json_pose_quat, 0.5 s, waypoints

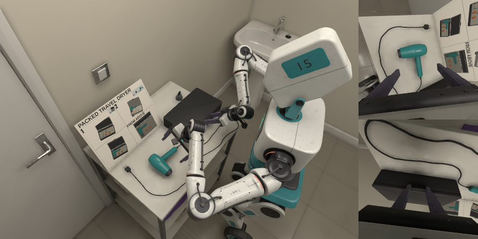R 401 -92 82, 67 -16 -72, 23 97 0, 50. L 485 210 131, 40 1 -92, 87 -33 37, 128. Base. Camera 220 748 1106, 26 -57 -78, -90 -43 2
{"right": {"position": [0.401, -0.092, 0.082], "rotation": [0.369, 0.109, 0.922, -0.044], "gripper": 0.050}, "left": {"position": [0.485, 0.210, 0.131], "rotation": [0.115, 0.798, 0.568, 0.167], "gripper": 0.128}, "base": [0.000, 0.000, 0.000]}

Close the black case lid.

{"right": {"position": [0.402, -0.092, 0.074], "rotation": [0.357, 0.110, 0.927, -0.041], "gripper": 0.068}, "left": {"position": [0.486, 0.209, 0.131], "rotation": [0.115, 0.797, 0.569, 0.166]}}
